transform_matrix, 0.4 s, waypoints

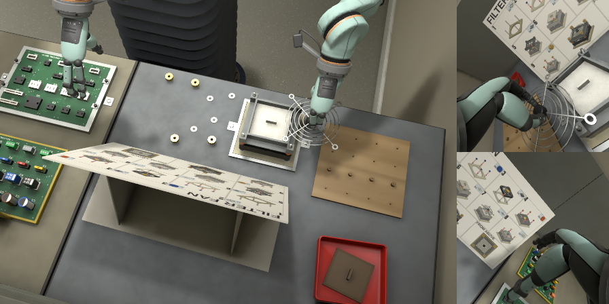R 462 15 244, 0 0 -100, 100 0 0, 81, tips 13 -10 103, 18 89 104, 3 90 105. L 381 450 116, 1 1 -100, -100 -7 -1, 8, tips 13 -25 104, 13 -54 105, 5 -38 53. Base. Camera 841 386 933, -38 -10 -92, -25 97 0
right matrix: 0.003 1.000 -0.002 0.462 1.000 -0.003 -0.001 0.015 -0.001 -0.002 -1.000 0.244; gripper: 0.081; thumb: 0.013 -0.010 0.103; index: 0.018 0.089 0.104; middle: 0.003 0.090 0.105
left matrix: 0.072 -0.997 0.006 0.381 -0.997 -0.072 0.006 0.450 -0.005 -0.006 -1.000 0.116; gripper: 0.008; thumb: 0.013 -0.025 0.104; index: 0.013 -0.054 0.105; middle: 0.005 -0.038 0.053
base: 0.000 0.000 0.000

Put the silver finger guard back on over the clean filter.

right matrix: 0.002 1.000 -0.001 0.462 1.000 -0.002 0.000 0.015 0.000 -0.001 -1.000 0.244
left matrix: -0.008 -1.000 0.008 0.388 -1.000 0.008 -0.004 0.368 0.004 -0.008 -1.000 0.109; gripper: 0.000; thumb: 0.014 -0.037 0.101; index: 0.015 -0.040 0.101
